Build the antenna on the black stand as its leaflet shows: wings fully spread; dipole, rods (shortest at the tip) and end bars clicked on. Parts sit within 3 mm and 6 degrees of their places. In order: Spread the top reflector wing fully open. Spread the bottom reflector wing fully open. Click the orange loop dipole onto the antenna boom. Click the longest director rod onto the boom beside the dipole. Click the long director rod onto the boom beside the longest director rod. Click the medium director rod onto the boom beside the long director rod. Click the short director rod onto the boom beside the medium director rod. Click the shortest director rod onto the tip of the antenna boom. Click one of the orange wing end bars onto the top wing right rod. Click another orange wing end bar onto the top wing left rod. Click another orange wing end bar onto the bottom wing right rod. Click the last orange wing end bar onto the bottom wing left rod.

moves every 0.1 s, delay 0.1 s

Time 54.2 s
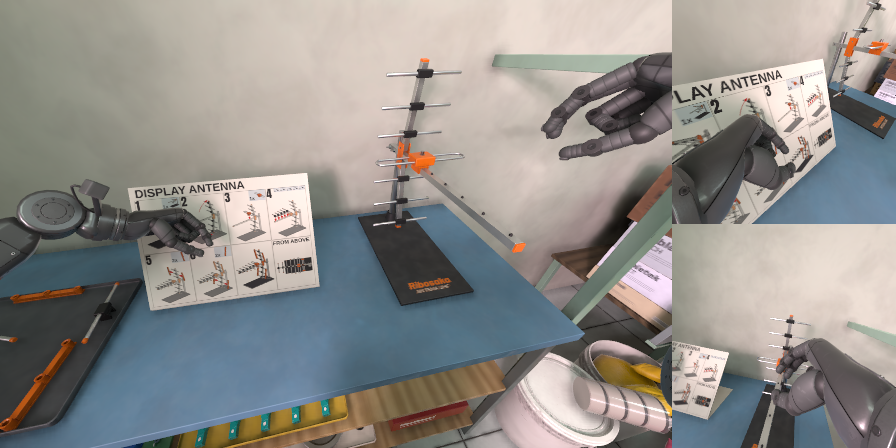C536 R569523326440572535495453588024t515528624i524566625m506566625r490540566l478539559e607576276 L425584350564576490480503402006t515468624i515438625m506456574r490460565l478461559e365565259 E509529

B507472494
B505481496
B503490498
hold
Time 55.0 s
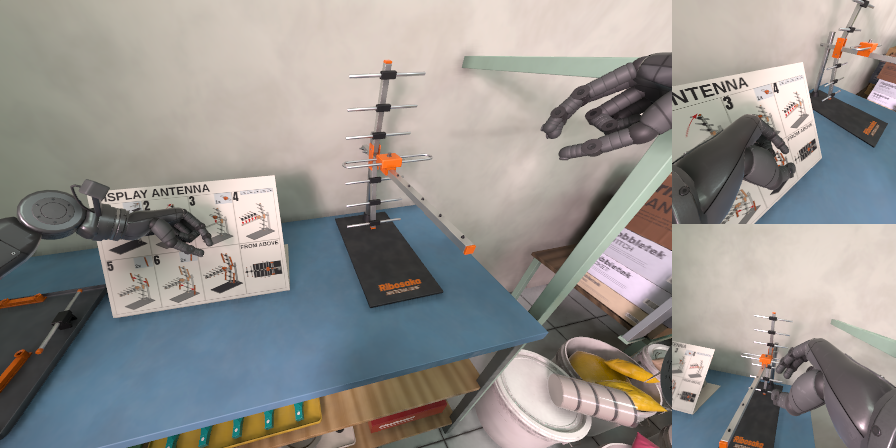C536 R570522327441572535495453588024t515528624i524566625m506566625r490540566l478539559e608576276 L425584350564576490480503402006t515468624i515438625m506456574r490460565l478461559e366565259 E509529

B500501500
B498505501
B496514504
B493523506
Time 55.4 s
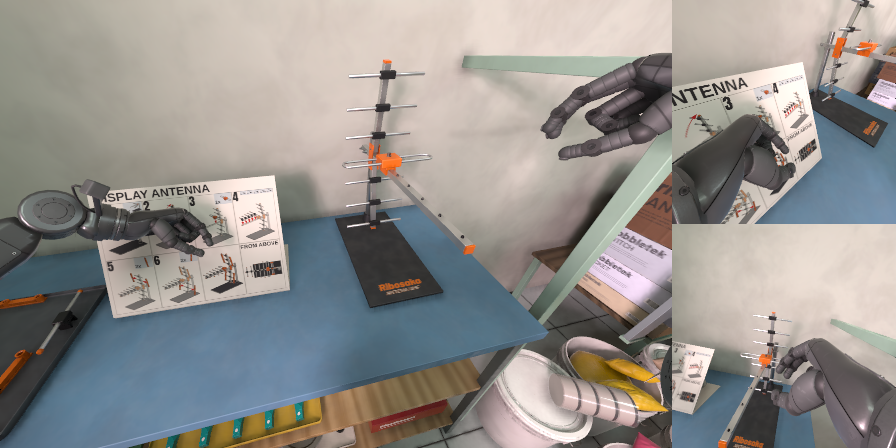C536 R569523327440572535496453588024t515528624i524566625m506566625r490540566l478539559e605576276 L425584350564576489480503402006t515468624i515438625m506456574r490460565l478461559e363565258 E509529

B491532508
B488540510
B486546512
B484552513
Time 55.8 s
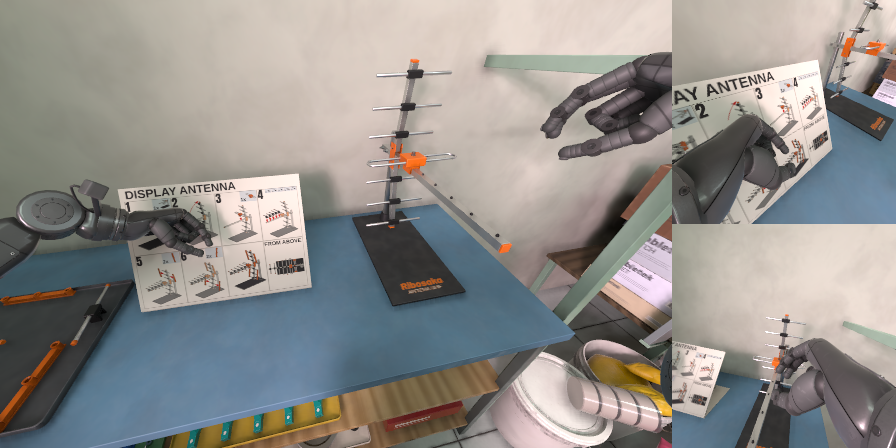C536 R569523326440572535495453588024t515528624i524566625m506566625r490540566l478539559e607576276 L425584350564576490480503402006t515468624i515438625m506456574r490460565l478461559e365565258 E509529

B483557514
B482560515
B481561515
B480563516
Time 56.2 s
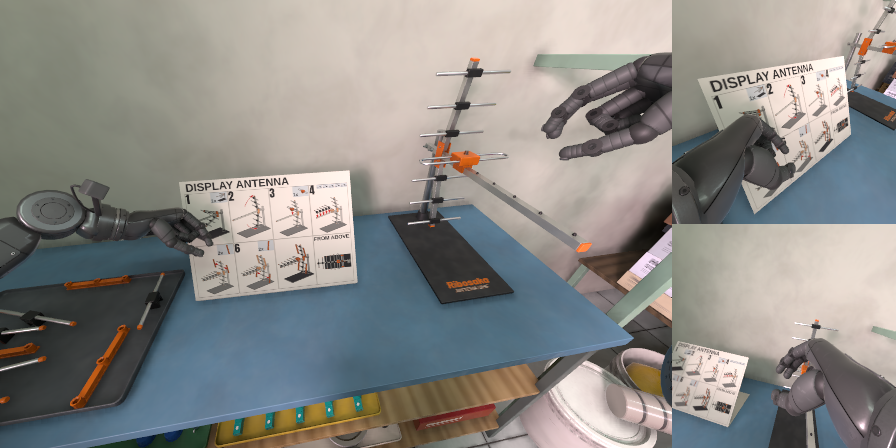C536 R570523327440572535495453588024t515528624i524566625m506566625r490540566l478539559e604576276 L425584350564576490480503402006t515468624i515438625m506456574r490460565l478461559e362565257 E509529

B481562516
B482558515
B483555514
B485551513
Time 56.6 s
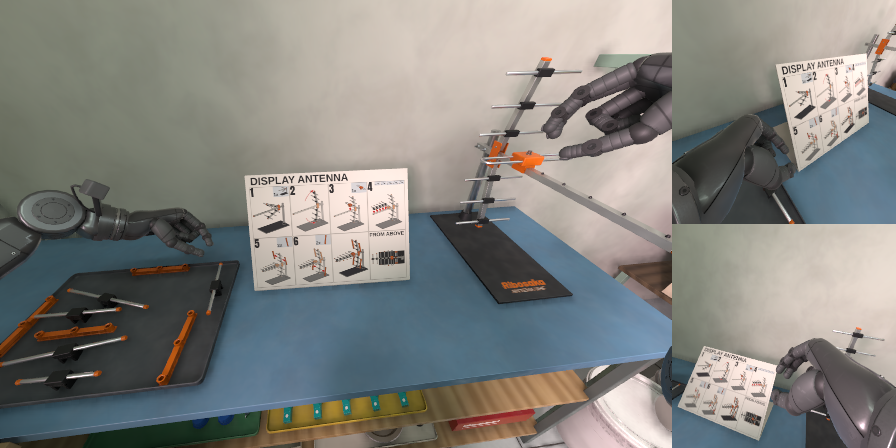C536 R570523327441572535495453588024t515528624i524566625m506566625r490540566l478539559e605576276 L426584350564576490480503402006t515468624i515438625m506456574r490460565l478461559e363565258 E509529

B487545511
B489537509
B491530508
B493521505
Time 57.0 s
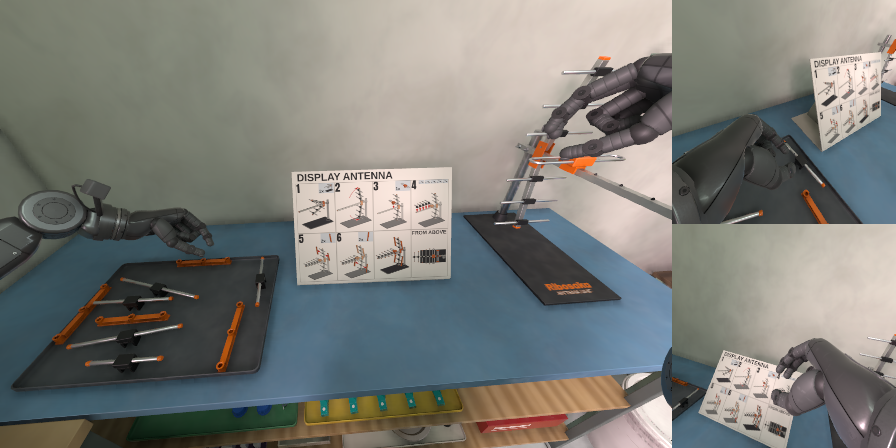C536 R570522327441572535495453588024t515528624i524566625m506566625r490540566l478539559e609576276 L426584350564576490480503402006t515468624i515438625m506456574r490460565l478461559e367565259 E509529

B496512503
hold
hold
hold
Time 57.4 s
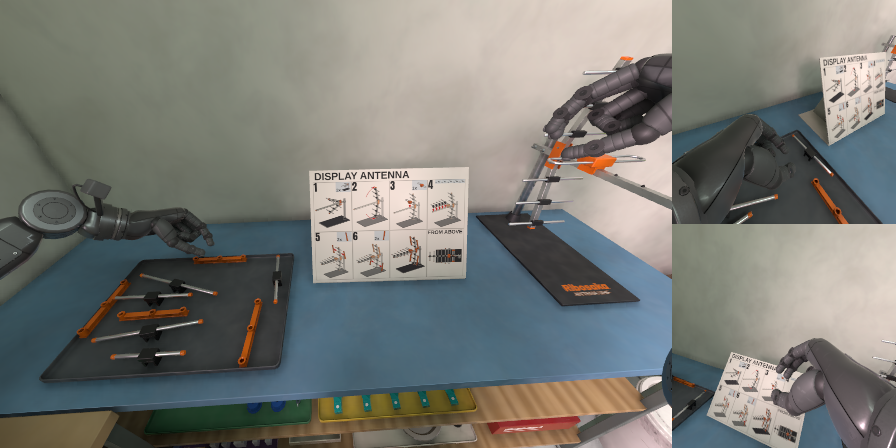C536 R570522327441572535495453588024t515528624i524566625m506566625r490540566l478539559e609576276 L426584350564576490480503402006t515468624i515438625m506456574r490460565l478461559e367565259 E509529

hold
hold
hold
hold
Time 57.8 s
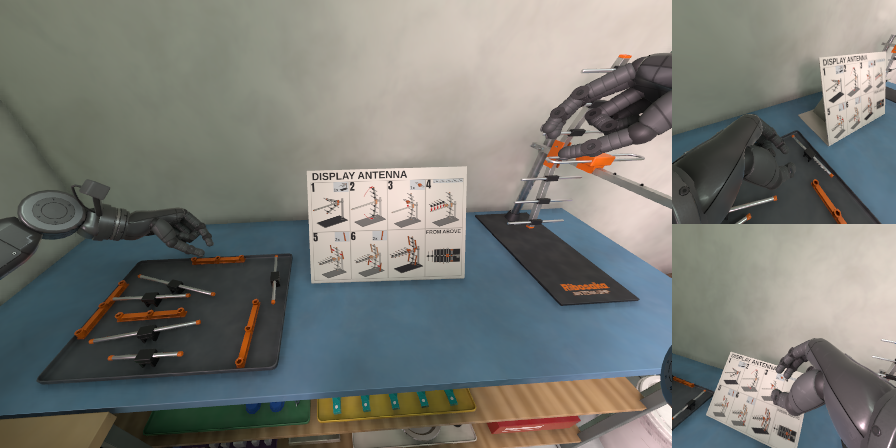C536 R569523327441572535495453588024t515528624i524566625m506566625r490540566l478539559e608576276 L425584350564576490480503402006t515468624i515438625m506456574r490460565l478461559e366565259 E509529

hold
L489502500503498500500t500503500i499498500
L475506502505497500500t500508500i499492500
L462510503505497499500i500493500
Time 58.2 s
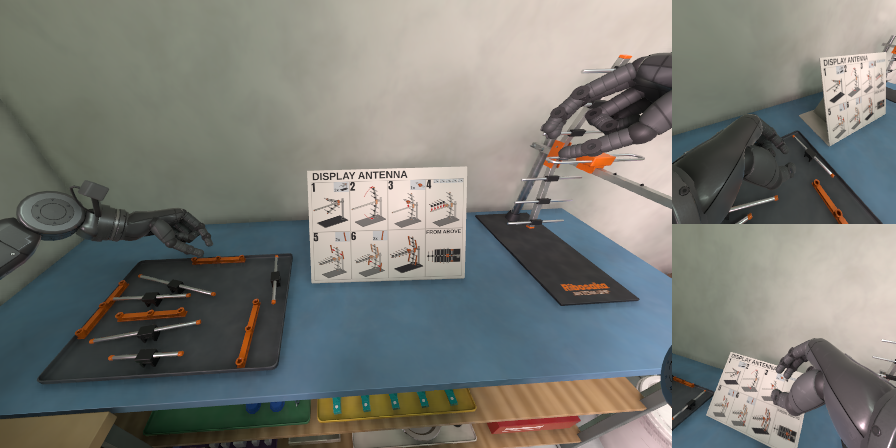C536 R570523327440572535495453588024t515528624i524566625m506566625r490540566l478539559e608576276 L421585351564576493482506402008t515470624i515437625m506456574r490460565l478461559e364562255 E509529

L456512504504499499500
L452513507500502501500
L454515508496506502500
L463525507493507502500
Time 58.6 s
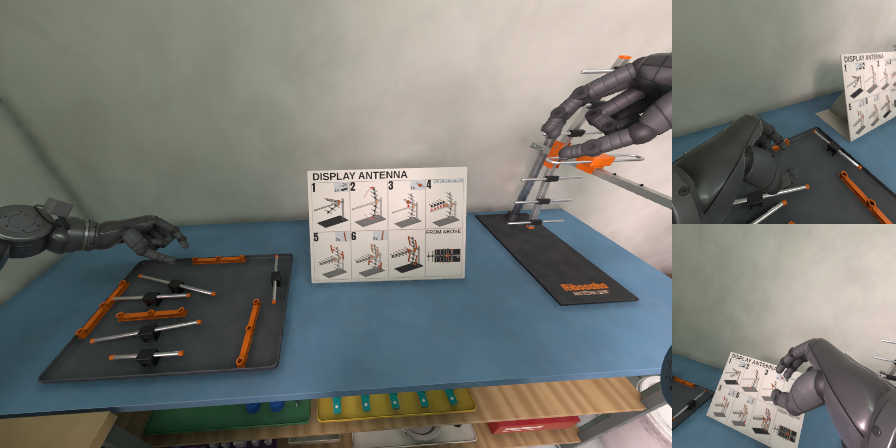C536 R570523327440572535495453588024t515528624i524566625m506566625r490540566l478539559e608576276 L404590354564576496482509402017t515476624i515431625m506456574r490460565l478461559e364562255 E509529

L473533505493507502500
L486532501495505501500
L496525499
L501514498
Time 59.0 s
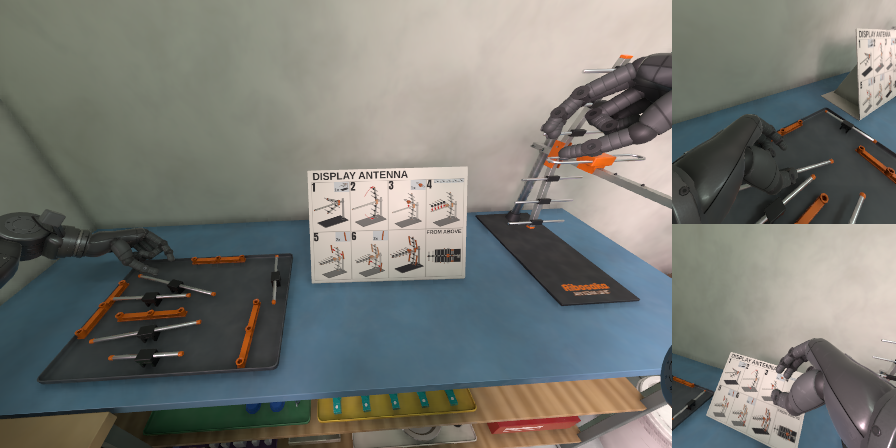C536 R570523327441572535495453588024t515528624i524566625m506566625r490540566l478539559e608576275 L391604355563576483473500404018t515476624i515431625m506456574r490460565l478461559e370574265 E509529

hold
hold
hold
L500511502
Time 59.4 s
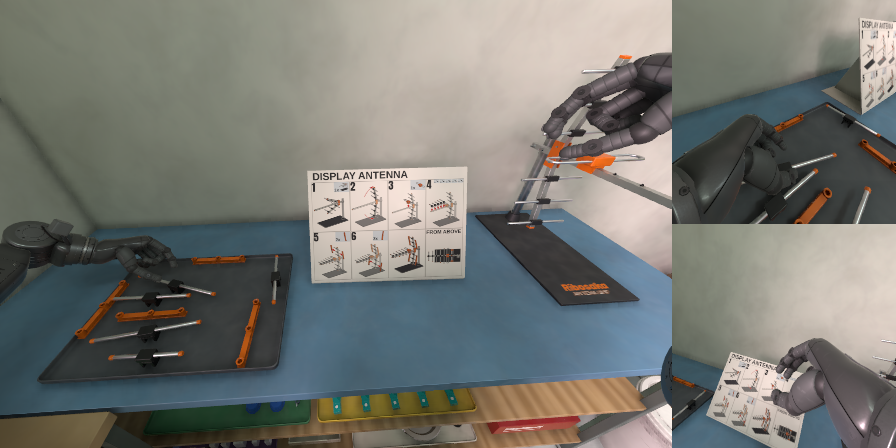C536 R570523327441572535495453588024t515528624i524566625m506566625r490540566l478539559e608576276 L392607355562576483473500404018t515476624i515431625m506456574r490460565l478461559e370575265 E509529

L499522503
L500523501
L500517500500500501500t500497500i499502500
L501513499t500495500i499504500e501502501
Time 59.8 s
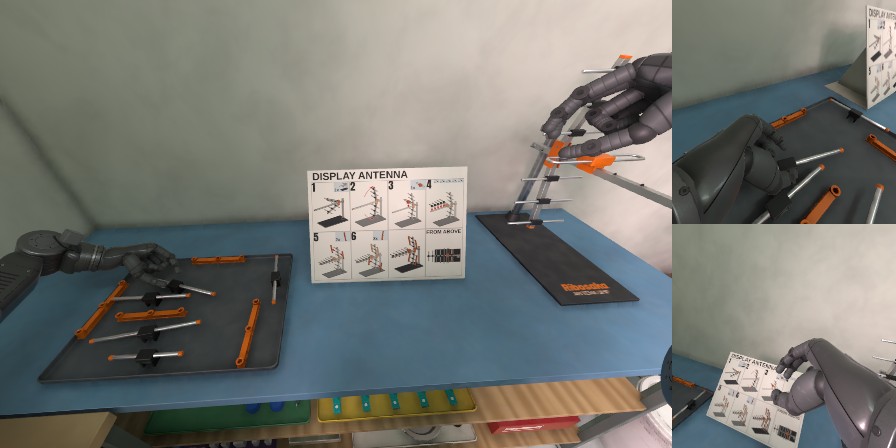C536 R570523327441572535495453588024t515528624i524566625m506566625r490540566l478539559e608576276 L391616356562576483473500404018t515476624i515431625m506456574r490460565l478461559e372579267 E509529

L501510498i500504500
Lt500496500i500505500
L501500499t500496500i500505500
Lt500499500i500502500
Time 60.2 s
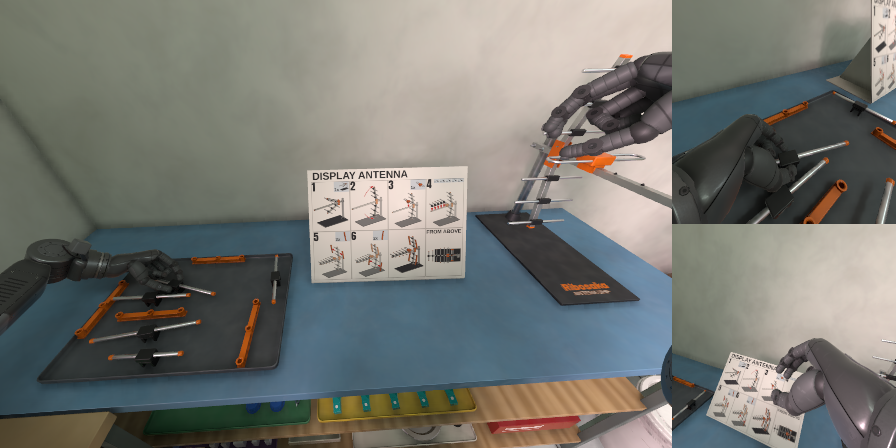C536 R570522327440572535495453588024t515528624i524566625m506566625r490540566l478539559e608576276 L391619356562577482473500404010t515471624i515435625m506456574r490460565l478461559e372579267 E509529

Lt501494498i501506498m500500499r500499499l501499499
Lt501488496i502511496m500500497r500500497l501499497
L501497499t501487496i502512496
L501485499t501487496i502512496m500500497r500500497l501500497
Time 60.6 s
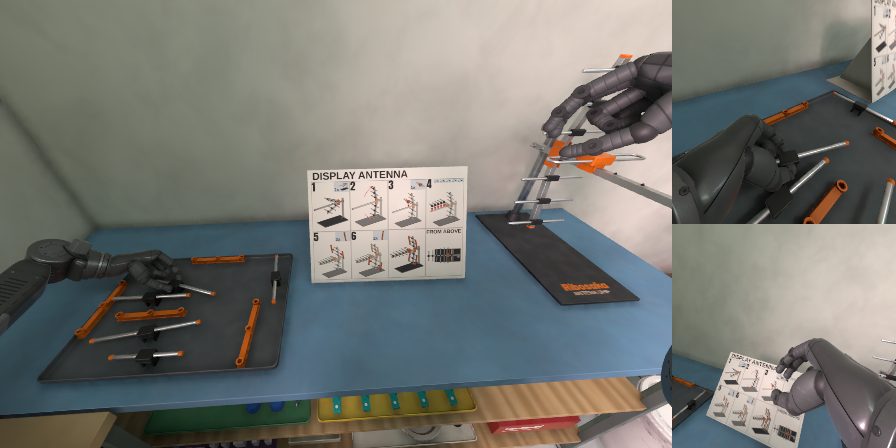C536 R570522327441572535495453588024t515528624i524566625m506566625r490540566l478539559e608576276 L391619356562577482473500404008t515470624i515437625m507456572r490460564l479460557e372579267 E509529

L502471499m500500497r500500497
L508459496m500500497r500500497l500500498
R501499498 L517455493501499500500t501488497m500500497r500500497l500500498
L528460488
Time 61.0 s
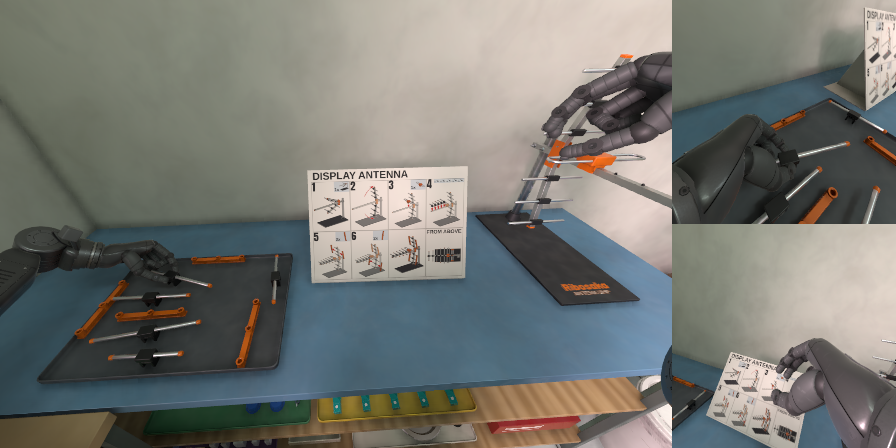C536 R570522327441572535495453588024t515528624i524566625m506566625r490540566l478539559e608576276 L393609356562577482473500404007t515469624i516437625m507456569r491460560l479461555e370575265 E509529

L538467484501498499500m500500497r500499498l500499498
L543471483
L544472483501498499500m500500497r499499498l500499498
L544472484501497499500
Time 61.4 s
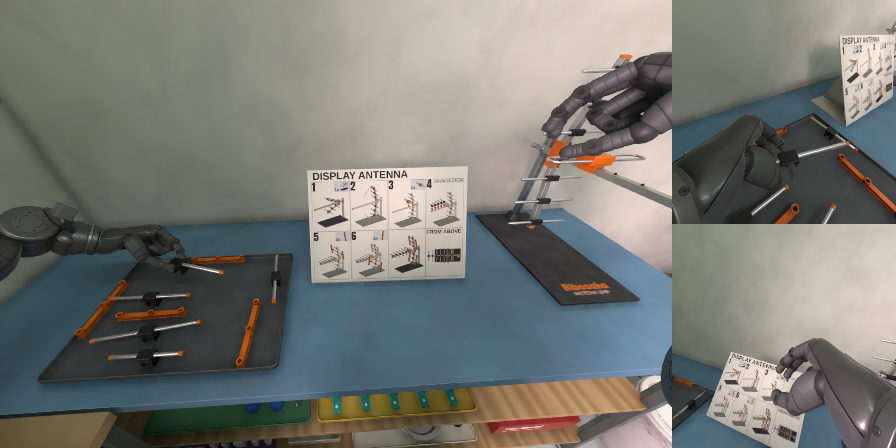C536 R569522327440572535495453588024t515528624i524566625m506566625r490540566l478539559e608576276 L407594350562577485475501403007t515469624i516438625m507456565r491459558l479460552e365565257 E509529

L544472485501496499500
L545472486502496499500m500499499r500498499l500499499
L545473487502496499500
L546474489502495499500
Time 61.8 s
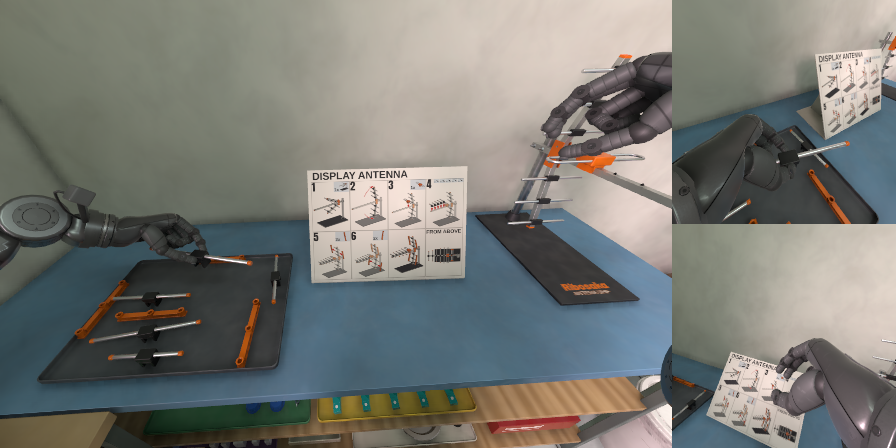C536 R569522327440572535495453588024t515528624i524566625m506566625r490540566l478539559e608576276 L429581343563577491481503402008t515469624i516438625m507455563r490458556l478459551e364558253 E509529

L546474490502493499500e504512514
L546475491502493499500e508516523
L546476491502493498500
L537480493502494498500
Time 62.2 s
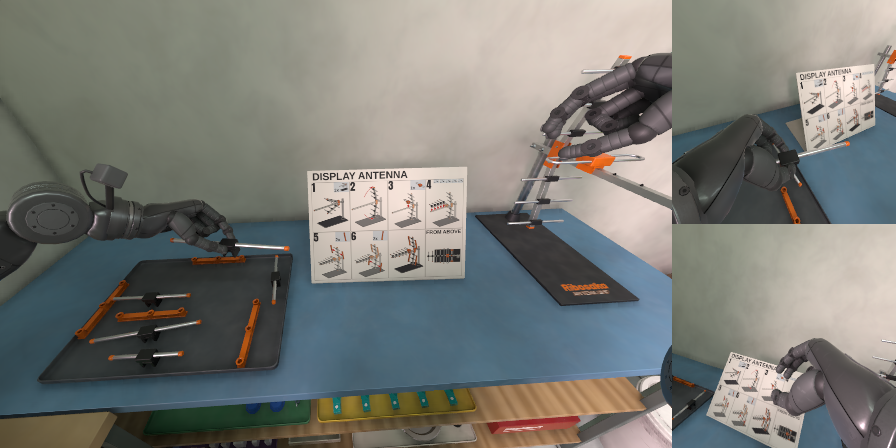C536 R569523327441572535495453588024t515528624i524566625m506566625r490540566l478539559e608576276 L447572340564576498490506401008t515469624i516438625m507455563r490457556l478458551e366563259 E509529

L526485495502495499500
L514492497
hold
hold
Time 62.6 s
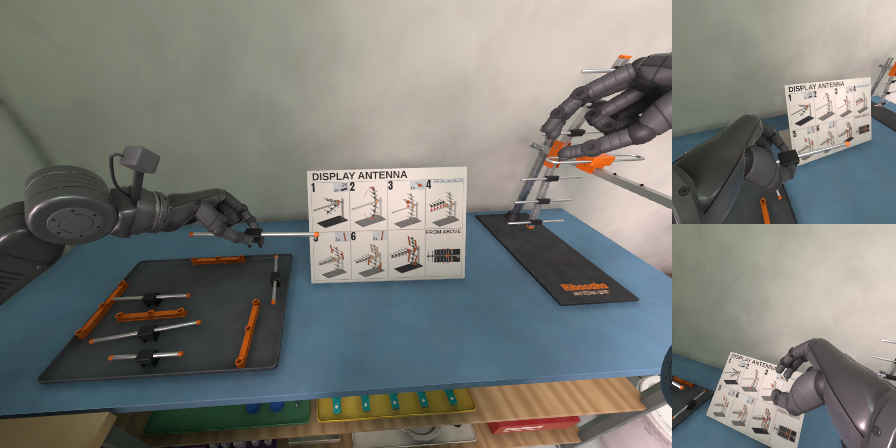C536 R569523327440572535495453588024t515528624i524566625m506566625r490540566l478539559e607576276 L459566338566575505497509400008t515469624i516438625m507455563r490457556l478458551e370569269 E509529

hold
hold
Lt502487496
R501500499 L500499499
R502500499
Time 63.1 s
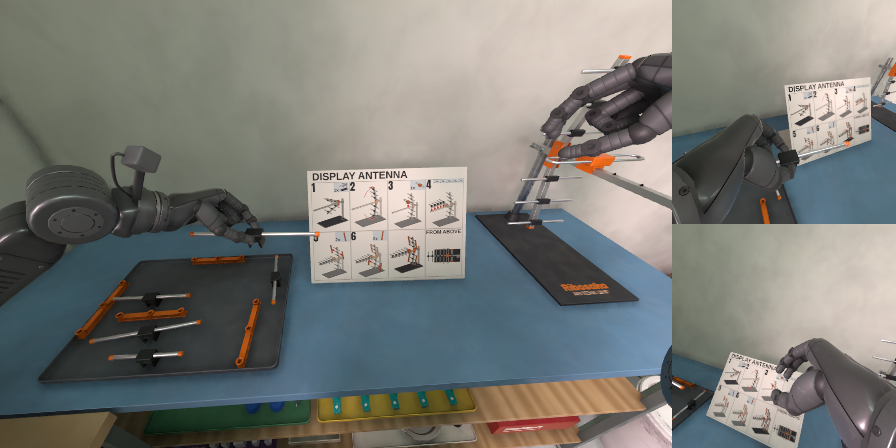C536 R569523327440572535495453588024t515528624i524566625m506566625r490540566l478539559e608576276 L459566338566575504497509400008t515469624i516437625m507455563r490457556l478458551e370569269 E509529

hold
hold
hold
B501498499
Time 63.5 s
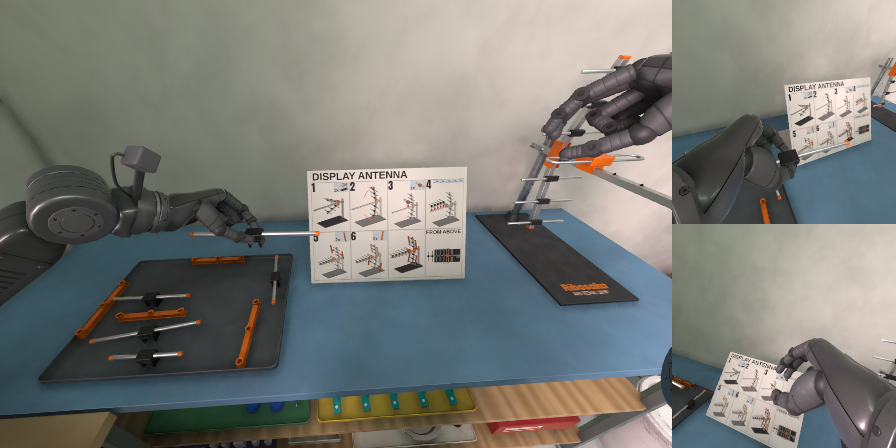C536 R570523327440572535495453588024t515528624i524566625m506566625r490540566l478539559e608576276 L459566338566575504497509400008t516469624i516437625m507455563r490457556l478458551e370569269 E509529

B502491497
L501499499 B505481495
B508472492
B510463489
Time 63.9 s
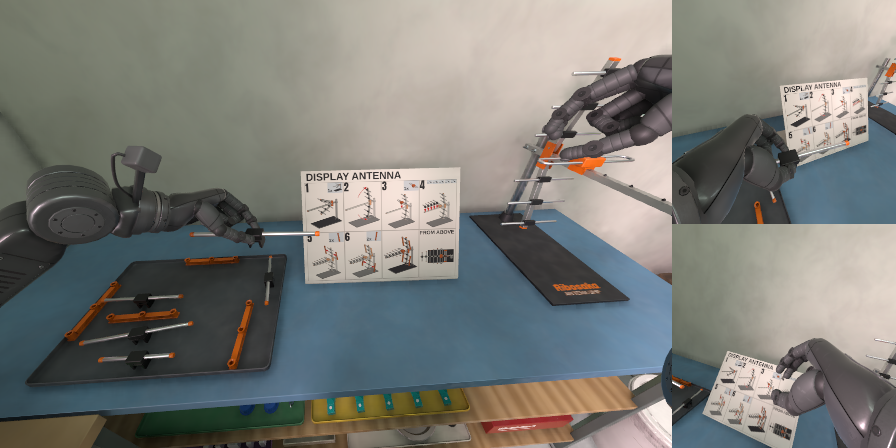C536 R571523327441572535495453588024t515528624i524566625m506566625r490540566l478539559e609577276 L459566338566575504497509400008t516469624i516437625m507455563r490457556l478458551e372569270 E509529

B512454486
B514448485
B516442483
B516440482
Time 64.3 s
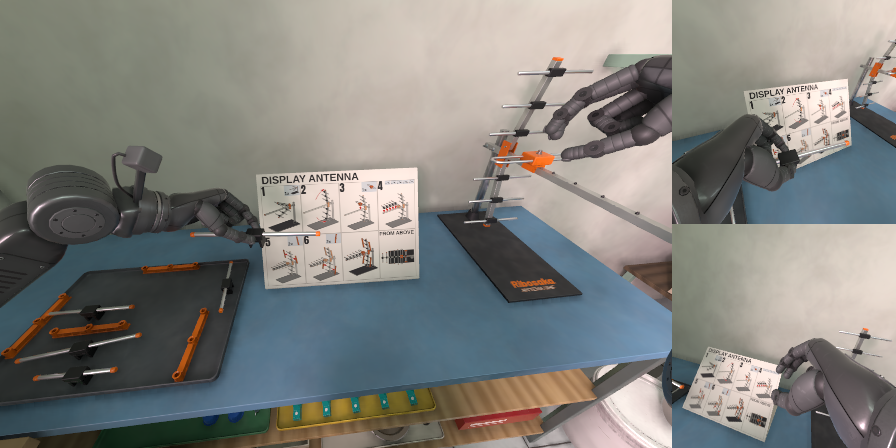C536 R570523327441572535495453588024t515528624i524566625m506566625r490540566l478539559e608576275 L459566338566575504497509400008t516469624i516437625m507455563r490457556l478458551e371569269 E509529

B516437481
B517436481
B517437482
B517438482
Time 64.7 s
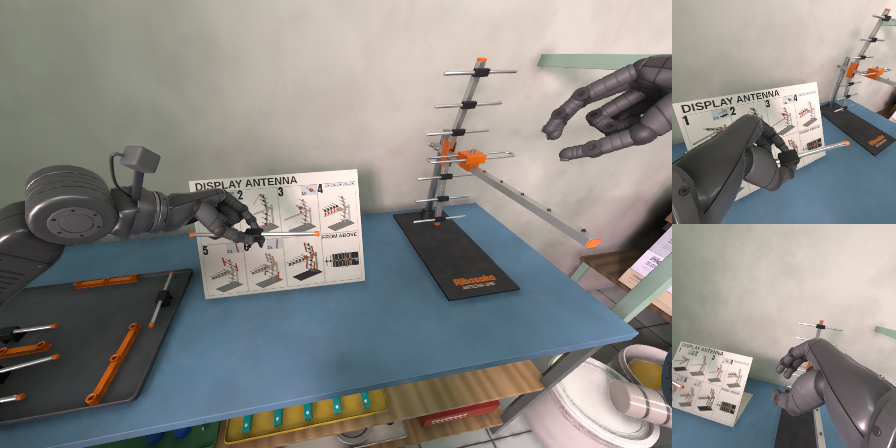C536 R570523327440572535495453588024t515528624i524566625m506566625r490540566l478539559e603576276 L459566338566575504497509400008t516469624i516437625m507455563r490457556l478458551e366569267 E509529

B515442483
B514446484
B512454486
B511462488
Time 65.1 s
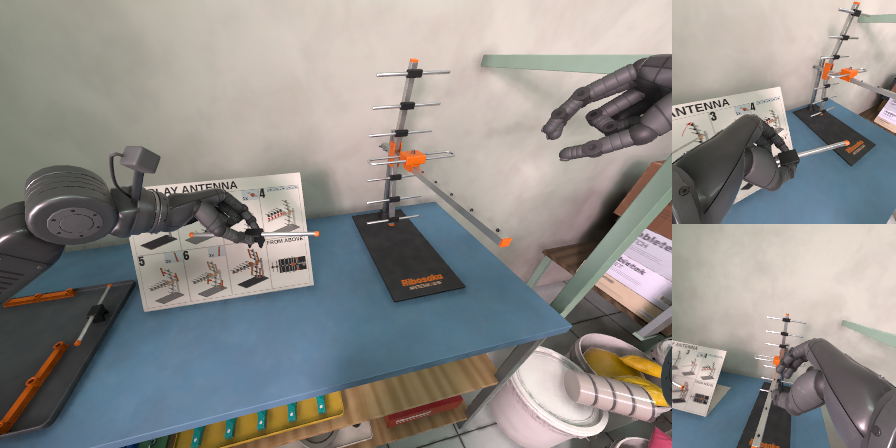C536 R570523327440572535495453588024t515528624i524566625m506566625r490540566l478539559e604576276 L458566338565575504497509400008t516469624i516437625m507455563r490457556l478458551e366569267 E509529

B508470491
B506478494
B503488497
hold
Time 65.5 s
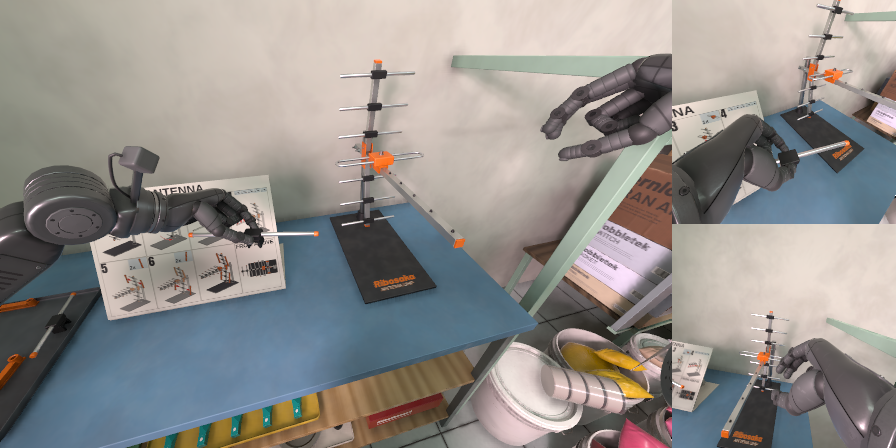C536 R569523327440572535495453588024t515528624i524566625m506566625r490540566l478539559e606576276 L458566338565575504497509400008t516469624i516437625m507455563r490457556l478458551e368568268 E509529

hold
hold
hold
hold
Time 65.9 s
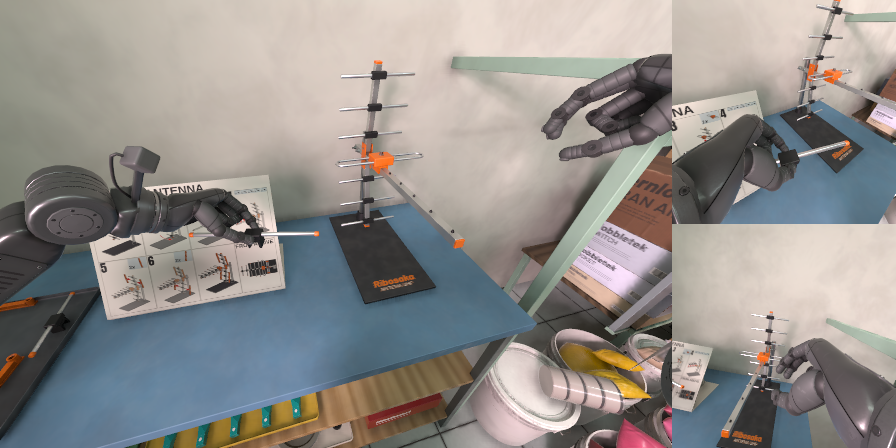C536 R570523327441572535495453588024t515528624i524566625m506566625r490540566l478539559e608576276 L459566338566575504497509400008t516469624i516437625m507455563r490457556l478458551e370569269 E509529

hold
hold
hold
L502487505501496500500
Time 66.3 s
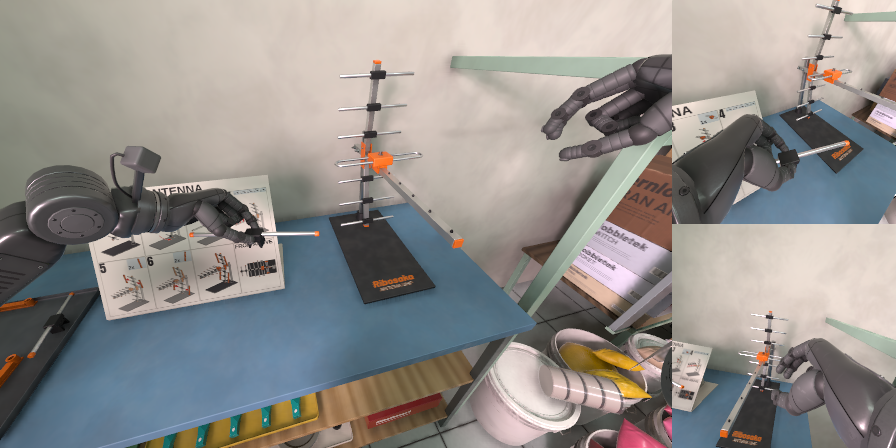C536 R570523327440572535495453588024t515528624i524566625m506566625r490540566l478539559e608576276 L459566338566575504497509400008t516469624i516437625m507455563r490457556l478458551e370569269 E509529

L505475512503493500500
L510466518504490499500
L515462522503488499500
L522462525502488500500
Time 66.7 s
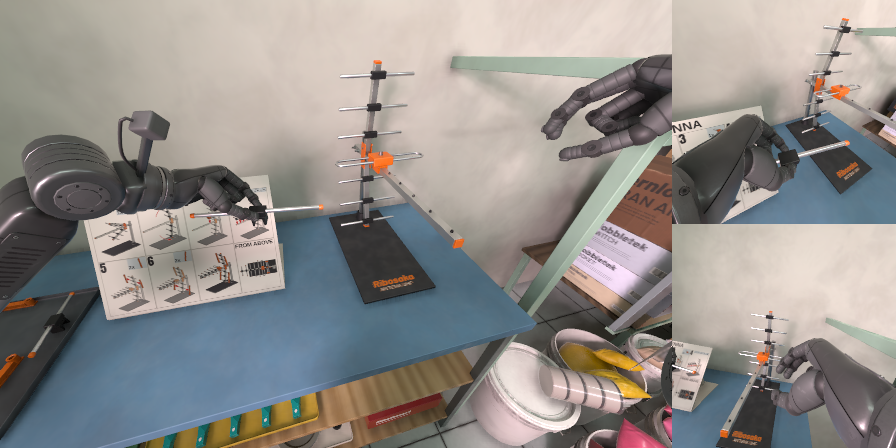C536 R570523327441572535495453588024t515528624i524566625m506566625r490540566l478539559e608576276 L462553346565574517511513401008t516469624i516437625m507455563r490457556l478458551e379569283 E509529

L529466526502490500500
L535473526501492500500
L539479525499494500500
L542485524498496499500
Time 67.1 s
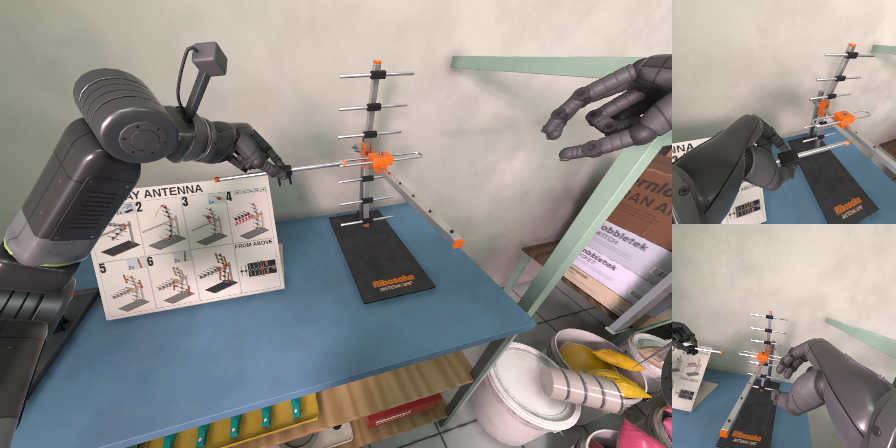C536 R570523327441572535495453588024t515528624i524566625m506566625r490540566l478539559e608576275 L477541359562574524523513403008t516469624i516437625m507455563r490457556l478458551e398563302 E509529

L544491523497497499500
L545495522497498500500e543485521
L546497522496500500500e542486517
L546499521496500499500e544488514
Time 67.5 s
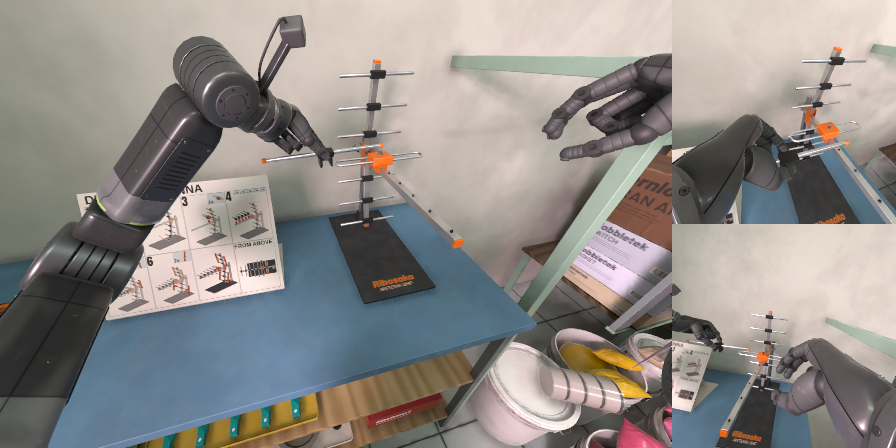C536 R570523326440572535495453588024t515528624i524566625m506566625r490540566l478539559e607576275 L497538369562576521525507403008t516469624i516437625m507455563r490457556l478458551e417556312 E509529

L546500521496500499500
L546500521496501500500
L545501521496500500500
L544508521496500499500
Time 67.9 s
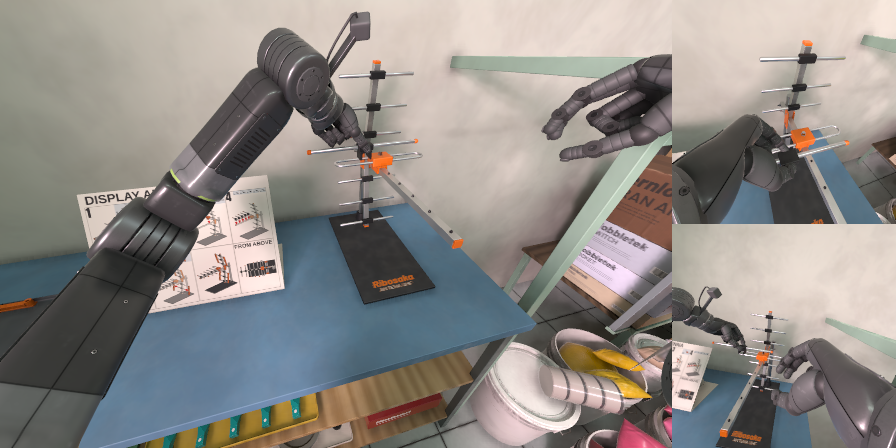C536 R570523326440572535495453588024t515528624i524566625m506566625r490540566l478539559e607576275 L515539377562577516524501403008t516469624i516437625m507455563r490457556l478458551e432552315 E509529

L538517519497500499500
L523522512498500499500
L508522504
L500515501
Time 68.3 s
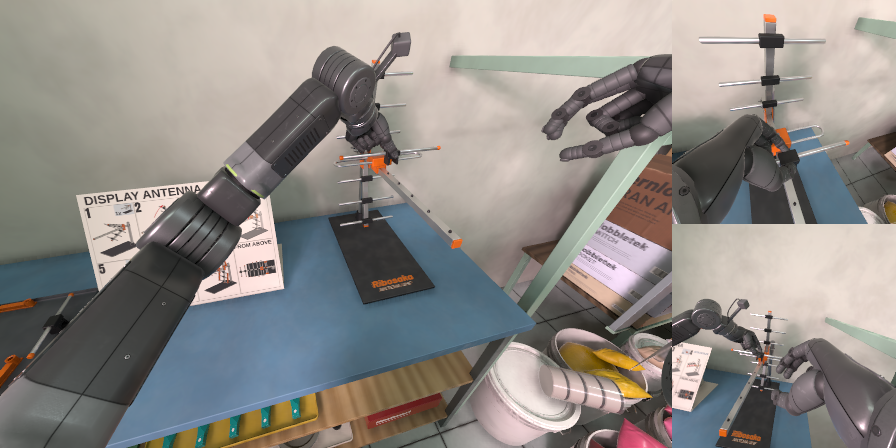C536 R570523326440572535496453588024t515528624i524566625m506566625r490540566l478539559e607576275 L529546383562577512524496403008t516469624i516437625m507455563r490457556l478458551e448550315 E509529

hold
hold
R500499499
L499500499t502483495i502516495l500500501
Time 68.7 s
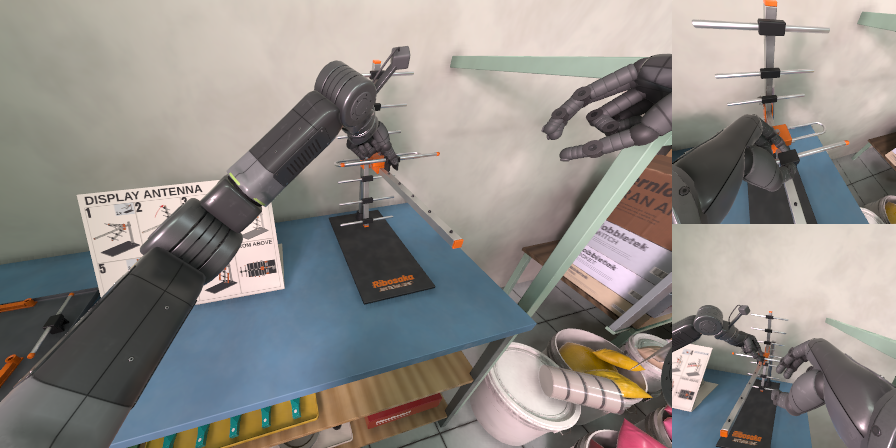C536 R570523326440572535495453588024t515528624i524566625m506566625r490540566l478539559e607576275 L529549384563577513524496403008t516469624i516437625m507455563r490457556l478458551e448553316 E509529

L497504499t504470488i505528488m500501501r500500501
L495507499499500499500t506461480i508537480
L496508499t505463481e495504501
L498508499t504464482i507535482m500499499r500500499
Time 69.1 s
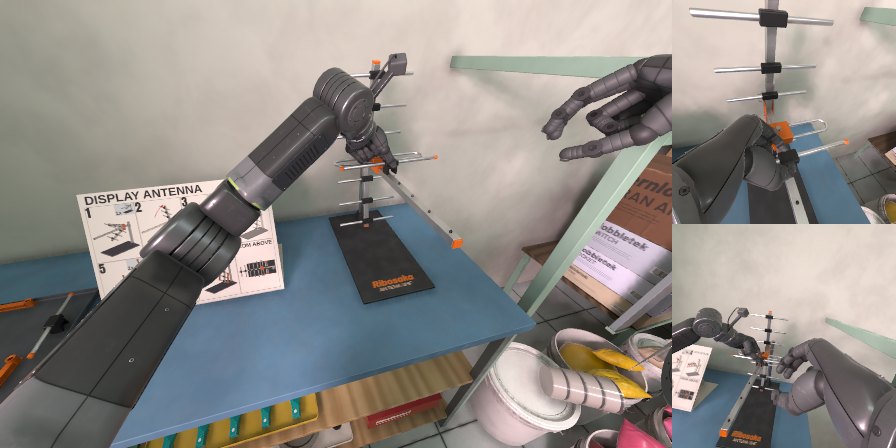C536 R570523326440572535495453588024t515528624i524566625m506566625r490540566l478539559e607576275 L528551384563577512524495403006t516467624i515437625m507456564r490457557l478458551e447554316 E509529

L499508499t504467485i507533484
L499506499t504464482i508537481
L499505499t505459477i509541476
L499505499t506458476i509542475l500500499
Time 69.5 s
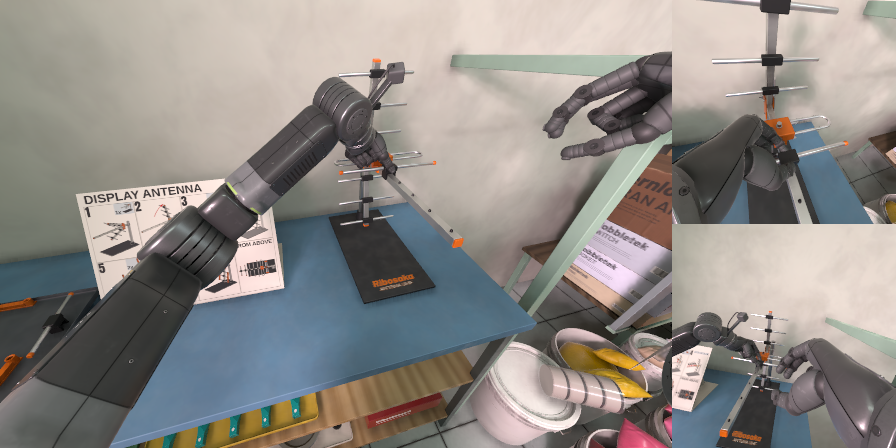C536 R570523326440572535495453588024t515528624i524566625m506566625r490540566l478539559e607576275 L528554384563577512524496403006t515468624i515438625m507455563r490457556l478458551e446556316 E509529

L499507499t507458476
L499510500
L499513500
L499515500
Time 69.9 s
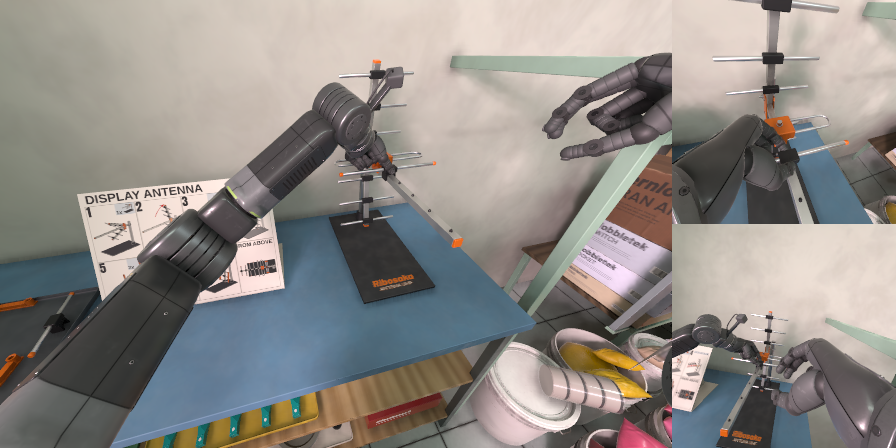C536 R570523327440572535495453588024t515528624i524566625m506566625r490540566l478539559e607576276 L528555384564576513524497403006t517467623i516437625m507455563r490457556l478458551e445558316 E509529

L500518501
L500518501
L500512501
L500504502497500501500
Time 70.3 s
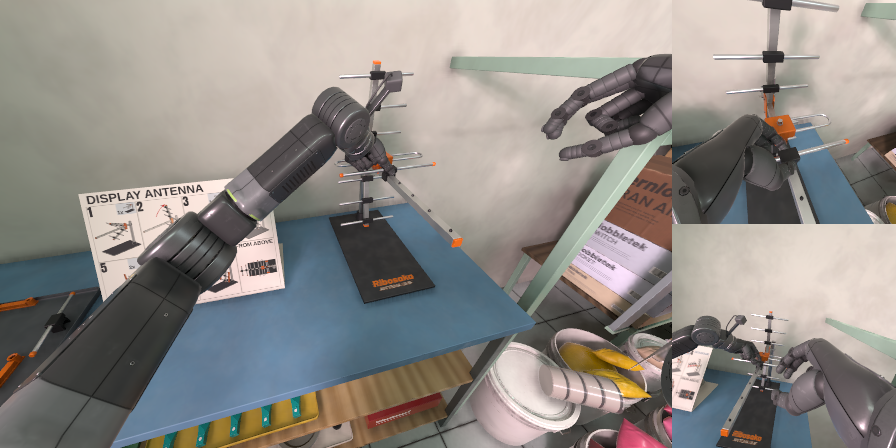C536 R570523327440572535495453588024t515528624i524566625m506566625r490540566l478539559e607576276 L528556384564576513524497403005t518466623i516436625m507455563r490457556l478458550e445559317 E509529

L500498501
L500494501
L499494500
hold
